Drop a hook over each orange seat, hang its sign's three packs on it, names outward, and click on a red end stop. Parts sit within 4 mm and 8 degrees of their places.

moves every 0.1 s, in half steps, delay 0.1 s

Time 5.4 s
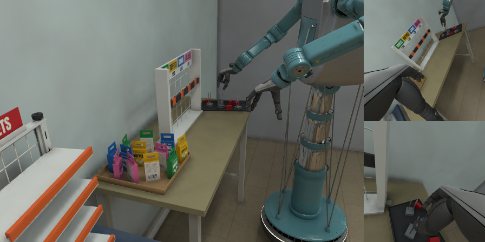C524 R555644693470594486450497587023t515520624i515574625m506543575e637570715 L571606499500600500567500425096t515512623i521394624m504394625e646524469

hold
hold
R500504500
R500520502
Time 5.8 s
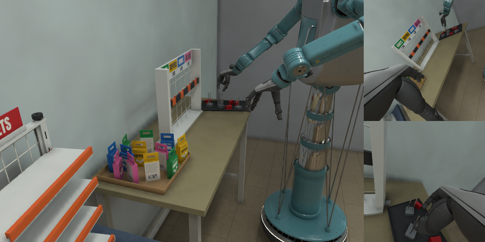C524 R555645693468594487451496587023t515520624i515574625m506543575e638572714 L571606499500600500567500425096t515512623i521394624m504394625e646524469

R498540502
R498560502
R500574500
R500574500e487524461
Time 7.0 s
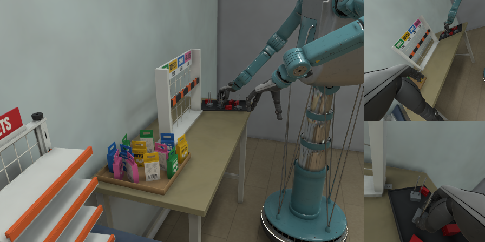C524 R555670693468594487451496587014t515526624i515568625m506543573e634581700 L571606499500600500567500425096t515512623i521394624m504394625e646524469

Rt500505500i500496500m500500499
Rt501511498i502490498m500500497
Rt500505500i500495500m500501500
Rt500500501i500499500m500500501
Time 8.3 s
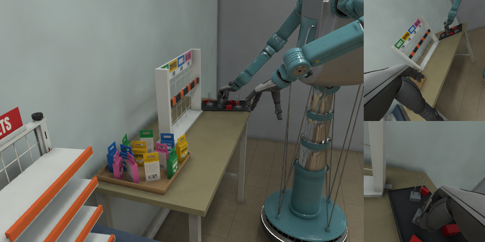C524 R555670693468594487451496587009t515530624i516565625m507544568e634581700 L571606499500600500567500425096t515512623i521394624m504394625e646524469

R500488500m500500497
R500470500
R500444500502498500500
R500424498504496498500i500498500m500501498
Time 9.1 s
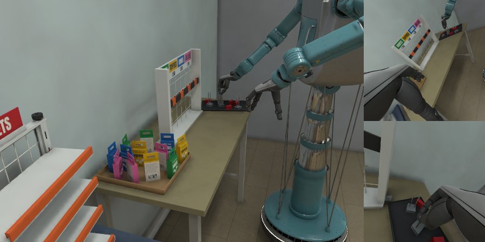C524 R554650692469595493445488583000t516540622i517555623m507545563e636574711 L571606499500600500567500425096t515512623i521394624m504394625e646524469

R495462467526480498500t499497503i499504503
R496482480514488499500i499503503
Rt500502501i500498501
Rt500505500i501494500m500500501
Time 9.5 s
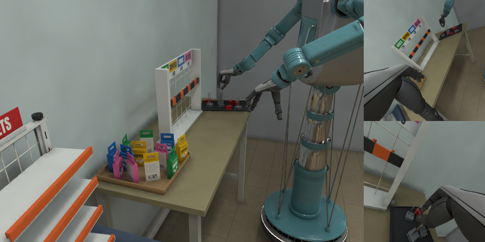C524 R553642687470595506434475571000t515537624i516559626m506543573e634573711 L571606499500600500567500425096t515512623i521394624m504394625e646524469

R500500500500500500500t500505500i501493500
R510498497t500502500
R527494490t501506498i501493498m500500499
R550492482t501512496i502488496m500500497
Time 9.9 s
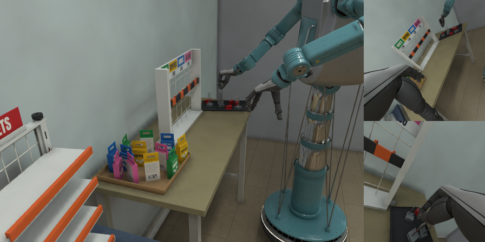C524 R554642686470595506434475571000t515541625i516553626m506543574e635573711 L571606499500600500567500425096t515512623i521394624m504394625e646524469

R566488476t501510497i502490497
R579486473t500504499i500496499m501500497
R581484471i500496499m501500497e531500515
R571486474m500500497e525498512
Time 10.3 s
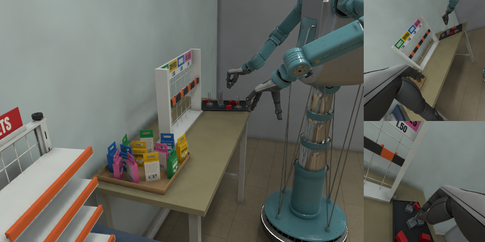C524 R567639681470595506434475571000t515542624i517552626m506543571e641573714 L571606499500600500567500425096t515512623i521394624m504394625e646524469

R554490479e520500506
R533496487i501497499
hold
hold
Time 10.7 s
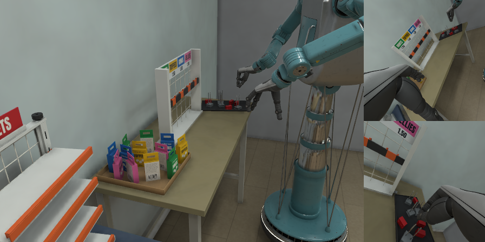C524 R579637677470595506434475571000t515541625i517552626m506543568e646573716 L571606499500600500567500425096t515512623i521394624m504394625e646523469

Rt500503498i500498499m500500501
Rt500502499i500500499m500500502
Ri500501500m500500503 B504500504
Ri500501500m500500503 B515502515
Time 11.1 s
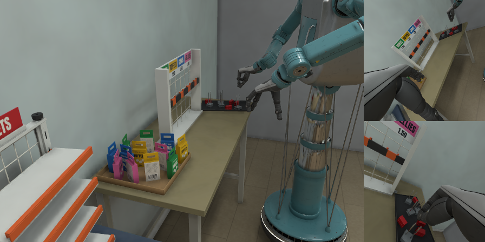C524 R579637677470595506434475571000t515539625i517550625m506543569e646573716 L571606499500600500567500425096t515512623i521394624m504394625e646523469

R498500500 B531504531
Rm500500502 B544507544
B552508551
B552508552
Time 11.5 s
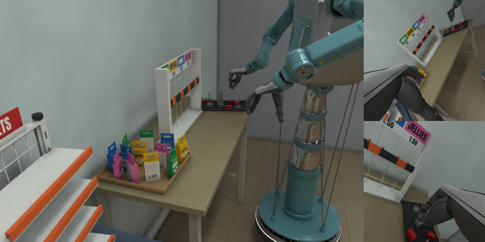C524 R562637669470595503428475565000t514539625i517550625m506543572e625573713 L569606491499600500573500431096t515512623i521394624m504394625e646523467

Ri500502500 B546507546
B534505535
Rt500503499 B519503519
hold
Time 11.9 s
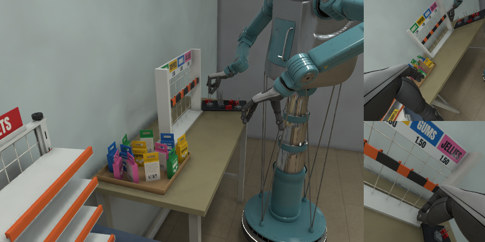C524 R533637651470595499420475555000t515539625i517550625m506543573e590573703 L564607476500600500581500442096t515512623i521394624m504394625e644523463

hold
hold
hold
hold
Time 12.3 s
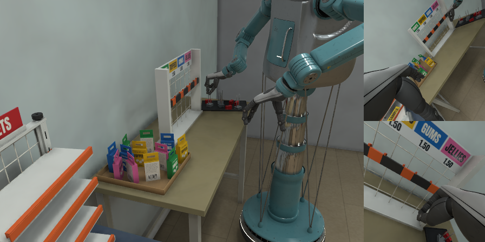C524 R533637650470595499419475554000t514539625i517550625m506543573e588573702 L565606475500600500582500443096t515512623i521394624m504394625e645523463

hold
hold
hold
hold
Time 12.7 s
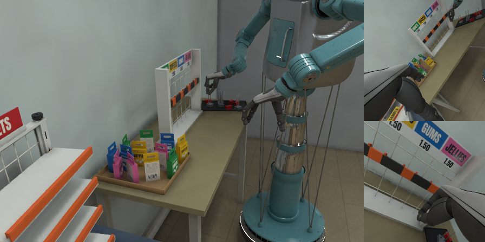C524 R532637650470595499419475554000t514539625i517550625m506543573e588573702 L565606475500600500582500443096t515512623i521394624m504394625e645523463

hold
hold
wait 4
Ri500502500
hold
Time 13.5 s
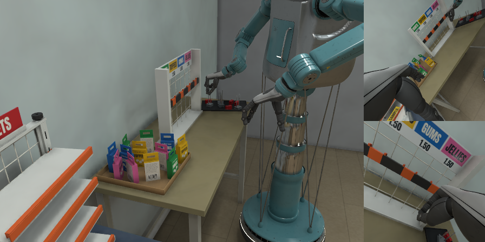C524 R532637649470595499419475554000t514539625i517550625m506543573e588573702 L564606475500600500582500443096t515512623i521394624m504394625e644523463

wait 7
R504502504496498504500t500502499i500503501
R509502513487496509500t500495500i499510502
R523508538479492514500t500484500i498523503m500500501
R535514563475490514500t500479500i498524500
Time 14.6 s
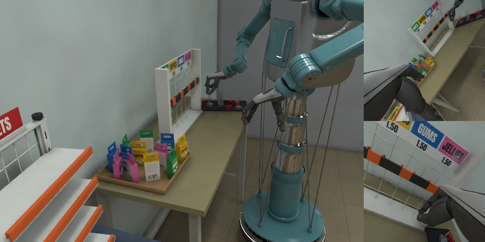C524 R533637651466594492419475554000t515537624i517554626m506543573e590572705 L564606475500600500582500443096t515512623i521394624m504394625e644523463

R539518584473488508500
R536520597474486502500
R529520605476486494500t500497500i499503499
R523516602481486488500i500500499
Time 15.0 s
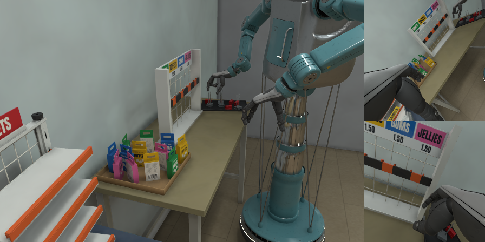C524 R541641669463589472416481550026t514518624i516576626m506543574e599559719 L564606475500600500582500443096t515512623i521394624m504394625e644523463

R517510580487488489500t501501500
R511506555493490491500
R508504541497492494500i500499500
R507502539497492494500t500501500
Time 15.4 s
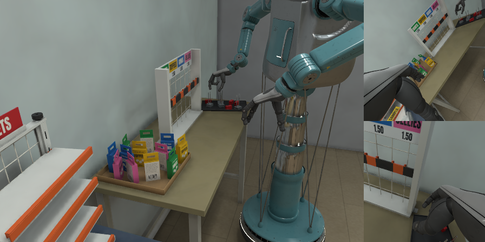C524 R544643684473588462411491544025t515519624i516575625m506543574e601545726 L564606475500600500582500443096t515512623i521394624m504394625e644523463

R507502539497492492500e511478509
R507500537497490492500e529484511
R509498535499490494500e537492509
R511498535501490494500e541496508
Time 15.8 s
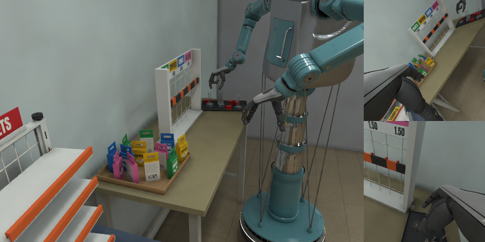C524 R546643692480589458407497538024t515519624i516574626m506543574e604541728 L564606475500600500582500443096t515512623i521394624m504394625e644523463

R507496533500490496500e542502504
R507496535500492496500e548504502
R507494535500492496500e552506501
R516494542506486497500e577522493
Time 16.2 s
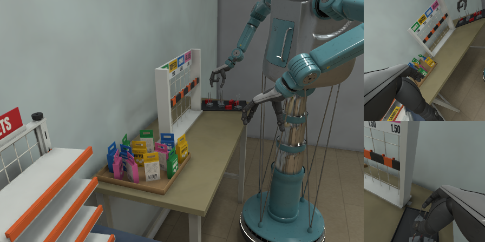C524 R549642699487589457405501531024t515519624i516574626m506543574e613541729 L564606475500600500582500443096t515512623i521394624m504394625e645523463

R529496555514478499500e613546476
R534504553516478503500e610562461
R525522534515486507500
R507522509509492507500
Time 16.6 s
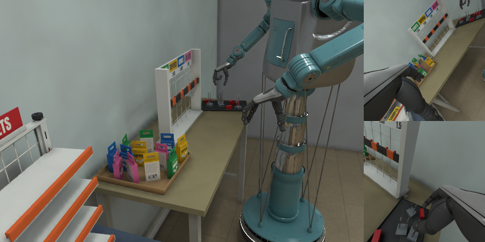C524 R555643709492593464402499518024t515519624i516574626m506543574e633549725 L565606475500600500582500443096t515512623i521394624m504394625e644524463

R500514500
hold
R500500498500500502500
hold
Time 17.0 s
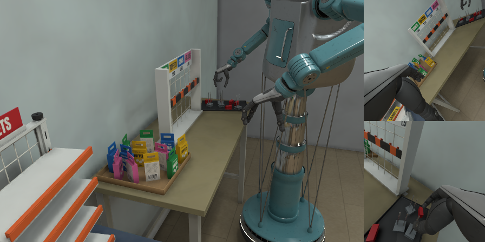C524 R556646710491594467401497516024t515519624i516574626m506543574e637555721 L564606475500600500582500443096t515512623i521394624m504394625e645524463

hold
R498502500
R498518500
R500540500500500498500
